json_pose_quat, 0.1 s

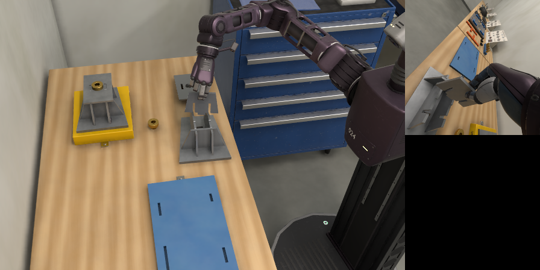R 471 -307 189, 19 -5 -98, 41 91 3, 1, tips 12 31 104, 18 44 106, 6 45 105, -8 36 47, -18 35 43. Base. Camera 841 632 1041, -26 -65 -71, -93 36 2
{"arm": {"position": [0.471, -0.307, 0.189], "rotation": [0.099, 0.208, 0.973, -0.006], "gripper": 0.001, "thumb": [0.012, 0.031, 0.104], "index": [0.018, 0.044, 0.106], "middle": [0.006, 0.045, 0.105], "ring": [-0.008, 0.036, 0.047], "little": [-0.018, 0.035, 0.043]}, "base": [0.000, 0.000, 0.000]}

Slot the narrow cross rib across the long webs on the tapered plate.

{"arm": {"position": [0.462, -0.340, 0.186], "rotation": [0.098, 0.126, 0.987, -0.002], "gripper": 0.000, "thumb": [0.015, 0.051, 0.096], "index": [0.016, 0.031, 0.100], "middle": [0.004, 0.036, 0.100], "ring": [-0.008, 0.035, 0.048]}}
